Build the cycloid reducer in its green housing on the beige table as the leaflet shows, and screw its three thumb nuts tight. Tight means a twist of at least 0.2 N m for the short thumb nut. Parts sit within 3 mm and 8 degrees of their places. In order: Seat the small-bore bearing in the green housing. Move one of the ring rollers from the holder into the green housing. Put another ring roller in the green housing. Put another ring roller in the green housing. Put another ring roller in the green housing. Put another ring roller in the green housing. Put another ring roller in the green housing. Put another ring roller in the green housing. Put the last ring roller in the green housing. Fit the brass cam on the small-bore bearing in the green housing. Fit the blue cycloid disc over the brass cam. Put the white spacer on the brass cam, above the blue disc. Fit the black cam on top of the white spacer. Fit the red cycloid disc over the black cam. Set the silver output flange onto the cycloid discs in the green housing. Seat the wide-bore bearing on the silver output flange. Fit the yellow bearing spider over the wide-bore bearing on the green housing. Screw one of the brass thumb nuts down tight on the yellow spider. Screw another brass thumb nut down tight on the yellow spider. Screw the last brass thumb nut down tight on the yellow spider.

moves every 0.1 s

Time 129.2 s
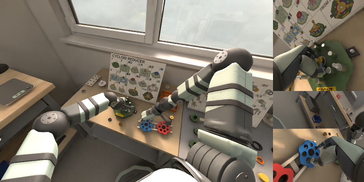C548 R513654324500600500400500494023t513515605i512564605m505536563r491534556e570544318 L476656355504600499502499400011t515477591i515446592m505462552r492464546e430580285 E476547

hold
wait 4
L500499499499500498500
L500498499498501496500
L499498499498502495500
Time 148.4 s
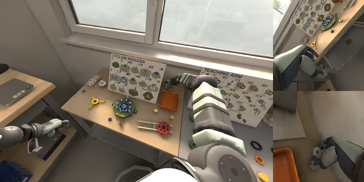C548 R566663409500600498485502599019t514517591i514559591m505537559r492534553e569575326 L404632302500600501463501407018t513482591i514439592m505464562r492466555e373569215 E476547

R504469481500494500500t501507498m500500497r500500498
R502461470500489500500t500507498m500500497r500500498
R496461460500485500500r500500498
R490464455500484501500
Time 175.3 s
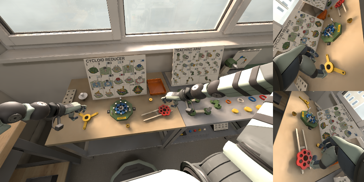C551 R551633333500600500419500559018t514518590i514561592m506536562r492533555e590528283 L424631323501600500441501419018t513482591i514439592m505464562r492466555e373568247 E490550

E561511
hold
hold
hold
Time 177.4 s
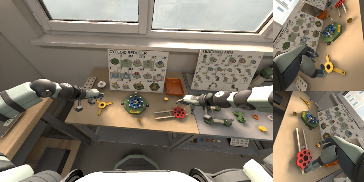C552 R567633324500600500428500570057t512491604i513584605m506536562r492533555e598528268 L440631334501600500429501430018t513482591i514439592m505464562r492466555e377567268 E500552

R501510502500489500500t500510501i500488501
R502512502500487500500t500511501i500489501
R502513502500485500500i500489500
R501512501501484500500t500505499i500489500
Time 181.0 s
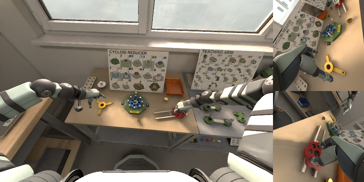C552 R568657327500600500400500509022t513515605i513563605m506536562r492533555e594550291 L440631334501600500429501430060t512510603i513411604m505464562r492466555e377567267 E500552

hold
hold
R500500499
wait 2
Rt500502500i500498500 L499500505t500492502i499502501
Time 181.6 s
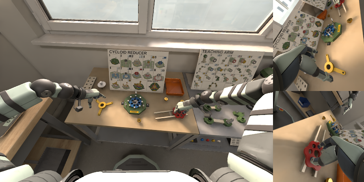C552 R568657327501600500400501509022t513515605i513563605m506536562r492533555e594550291 L440631334501600500429501430060t512510603i513411604m505464562r492466555e377567267 E500552

Rt500505500i500495500 L497501512500499500500t500489501i499505501
L495503521500496500500t500487501i500508501
Rt500503500i500498500 L494505528500493500500t500488500i500510501
Rt501508498i501493498m500500499r500501499 L493507533500491500500t500489500i500510500
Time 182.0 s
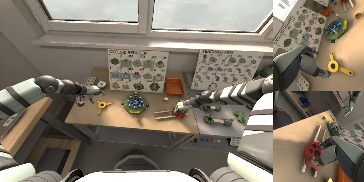C552 R568657327501600500400501509020t513516605i513562606m506536562r492533555e594550291 L438632343501600500432501426042t512497604i513420605m505464562r492466555e380567272 E500552

Rt501513497i502487497m500500497r500500497 L493507534501491500500t500488500i500511500
Rt501515497i502486497 L493507535501491500500t500488500i500511500
R500499499i501486497m500500497r500500498 L492508535500491500500t500491500i500511500
Rm500500497r500500498 L492507536500490501500t500499500i500510500
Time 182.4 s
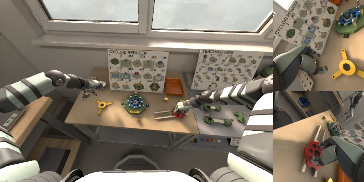C552 R568657327501600500400501509018t513518604i513561605m506536559r492534552e594550291 L435636357501600500443501418022t512484604i512434605m505464562r492466555e386567281 E500552

R500498499t501514497r500500498 L492507536501490501500t500499500i500505500
R500495499m500500497r500500498 L493507535501490500500t500501500e519510522
R498490499 L492507535501491500500t501495499i501505499m500500499r500500499e521511522
R489486502500499500500m500500497r500500498 L492507533501491500500t500499500i500502500m500500501r499500500
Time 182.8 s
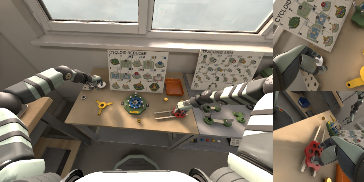C552 R568656327501600500400501509018t513518604i512561605m506536555r492534550e594549290 L432640373501600500455500411018t512483604i513439605m505464562r492466555e394570290 E500552

R477483504500498500500 L493506532501492501500t500499500m500500501r499500500
R464480508500497500500 L494505528501493501500t500495499i500505499m500500499r500500499
R455479509500496500500m500501499r500501499 L494505524501494500500t500499500i499500500m500499500r501500500
R451480510500495500500 L495504519i500499500
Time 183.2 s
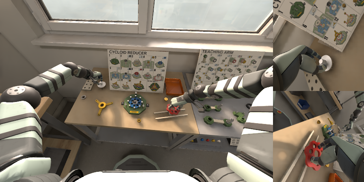C552 R555648330501600500400501505018t513518604i512561605m506537553r492534548e586543292 L429642385501600501464501407013t513479604i513443605m505464562r492466555e404572298 E500552

R449481510500495501500 L496502515m500500501r500500501
R449483511500495501500 L498503509
R449484512501496500500t500514497m500501500r500501499e475499510 L499503504
R448486511500496500500 L499502500
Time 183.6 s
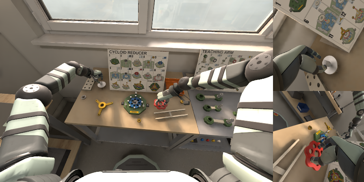C552 R533641336501600500400501498019t513518604i512561605m506537553r492535548e576539296 L428644390501600501465501406016t512480604i513440605m505464563r492466555e409574301 E500552

R448487511500495501500
R448490511500495501500
R448494512501495500500
R450501511501495500500
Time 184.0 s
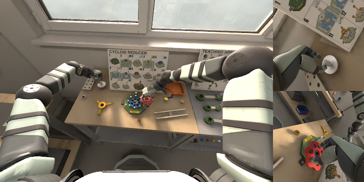C552 R511637341500600500400500491019t512518604i512561605m506538553r492536547e563541300 L428644390501600501465501406016t512481604i513440605m505464563r492466556e410574301 E500552

R453506510501496500500
R464514507500497501500
R477519504
R490518502
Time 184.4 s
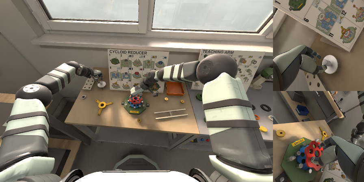C552 R495643344500600499401500487019t512518604i512561605m506538553r492536547e553550305 L428644390501600501465501406016t512481604i513440605m505464563r492466556e410574301 E500552

R497513500501500500500
R501507499
R501502499
hold
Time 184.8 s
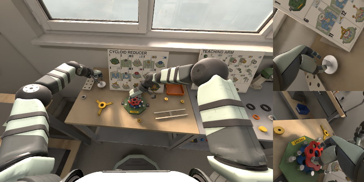C552 R494647345500600500401500487019t512518604i512561605m506538553r492536547e551553306 L428644390501600501465501406016t512481604i513440605m505464563r492466556e410574301 E500552

hold
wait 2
L502499498
hold
hold
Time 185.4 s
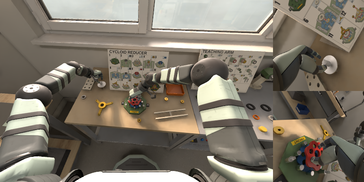C552 R494647345500600500401500487019t512518604i512561605m506538553r492536547e551553306 L428644390501600501465501406016t512481604i513440605m505464563r492466556e410574301 E500552

L501498498
hold
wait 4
R501500498503500500500
R502502497507500501500
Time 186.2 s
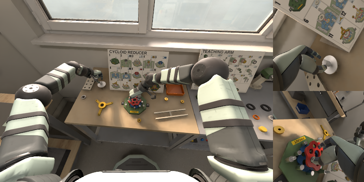C552 R494647344500600503401500487019t512518604i512561605m506538553r492536547e551552306 L428644390501600501465501406016t512481604i513440605m505464563r492466556e409574301 E500552

R502503497508501501500
R501503498505501501500
R500503499502500500500
hold
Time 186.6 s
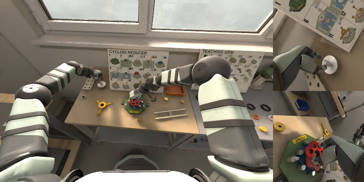C552 R494649344499600509401500487019t512518604i512561605m506538553r492536547e551551306 L428644390501600501465501406016t512481604i513440605m505464563r492466556e409574301 E500552

R501502499
R501503498
R501504498 L501499498
R501504499
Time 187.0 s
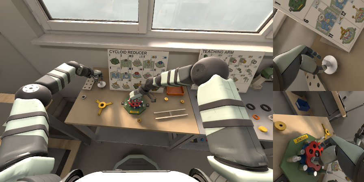C552 R494650344499600509401500487019t512518604i512561605m506538553r492536547e551552306 L428644390501600501465501406016t512481604i513440605m505464563r492466556e409574301 E500552

R501503499
R501501499
R501500499
hold
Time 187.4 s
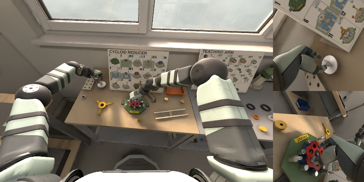C552 R495651344499600509401500487019t512518604i512561605m506538553r492536547e550552306 L428644390501600501465501406016t512481604i513440605m505464563r492466556e409574301 E500552

hold
Rt502514497r500501500 L501500498
Rt501507499i501494499 L501505498
Rt500499500i500501500r500499500 L501511498
Rr500499500 L501512499
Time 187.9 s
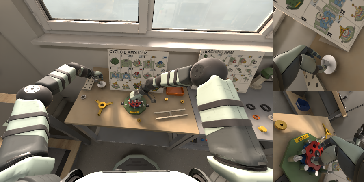C552 R495651344499600509401500487020t512517605i513562605m506538553r492536547e550553306 L428646390501600501465501406016t512481604i513440605m505464563r492466556e410575301 E500552

Rt500499500 L501509499
Rt500499500i500501500 L501504498
Rt500499500
Rt500499500i500502500
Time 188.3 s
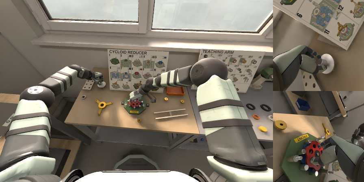C552 R495651344499600509401500487023t512515605i512563605m506538553r492535547e550553306 L428649390501600501465501406016t512481604i513440605m505464563r492466556e410577301 E500552

Rt500499500i500501500
R500498499 Lt500498500i500501500
R500492499t500498500 Lt500495500i500504500
R503486499t500499500
R513484501500501500500m500500501r500500501 Lt500496500i500504500
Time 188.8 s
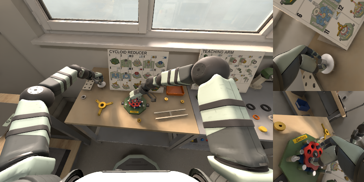C552 R495648344499600509401500487024t512514605i512564605m506538553r492535547e551550305 L428649390501600501465501406011t513477604i513443605m505464563r492466556e410577301 E500552

R526486503499503500500m500499504r500499504 Lt500496500i500505500
R540492507498504500500m500498506r500498505 L501499499
R549498509498506500500m500499506r500498505 Lt500501500i500501500
R553503509497506500500m500500505r500500504 Lt501494498i501506498m500500499r500500499
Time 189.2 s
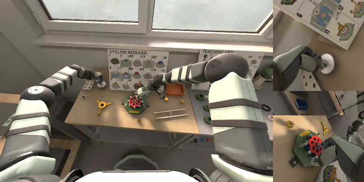C552 R510645347500600507400500493023t512514605i512564605m506536558r492533552e560547304 L428649390501600501465501406008t513476605i513446606m505464563r492466556e410577301 E500552

R553506509497506500500r500500503 Lt501487496i502512496m500500497r500500497
R553508509497506500500m500500502 Lt502482494i503515494
R552508509498507500500 L501497498t501484495i502515495m500500497
R550509508498507500500r500500501 L501487498500501500500t502484495m500500497r500500498
